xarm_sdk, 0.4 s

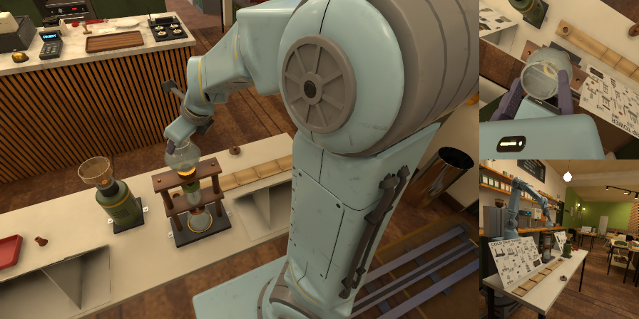R 472 112 429, 35 30 -89, 64 -77 -1, 55. Base. Camera 13 155 820, 62 -26 -74, -38 -92 0
arm.set_servo_cartesian([472.1, 111.9, 429.1, -179.3, -27.4, 39.5])
arm.set_gripper_position(651)
base.move(0.0, 0.0, 0.0)

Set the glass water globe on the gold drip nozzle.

arm.set_servo_cartesian([472.0, 111.9, 419.2, -179.2, -27.4, 39.5])
arm.set_gripper_position(542)
